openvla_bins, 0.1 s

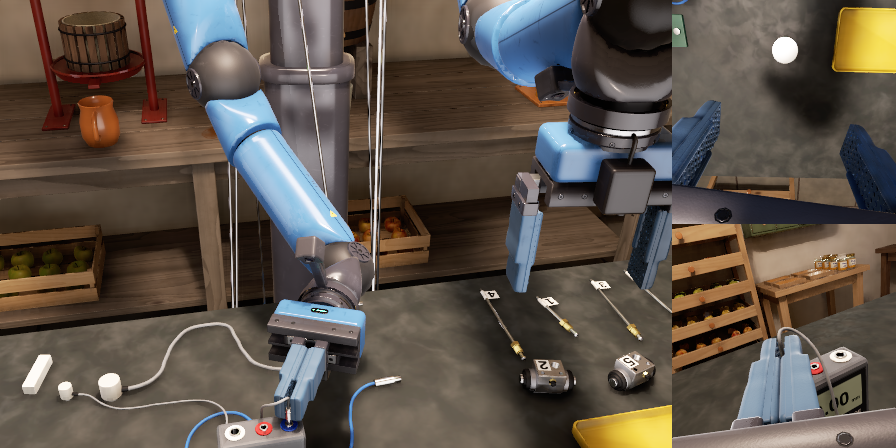R -42 166 647, -23 49 -84, -97 -12 20, 5. L 202 38 568, -1 86 51, 100 -2 5, 94. Camera 633, 1 -86 -51

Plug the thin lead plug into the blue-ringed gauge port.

128 129 129 128 128 128 1 128 128 128 128 128 128 255
